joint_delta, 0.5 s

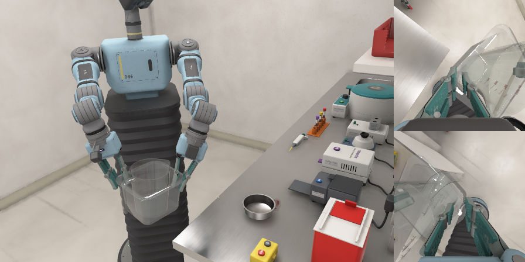R joints 69 -8 36 12 -103 -160, 561 -81 185, 1 25 -97, -16 -95 -25, 24. L joints 62 -3 43 22 -95 -1, 582 90 158, 14 -41 -90, -15 -91 39, 11. Torso joints 487. Camera 1411 38 708, -90 13 -42, 16 99 -5

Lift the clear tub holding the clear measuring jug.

R490496488495524498498 L498503506509496501489
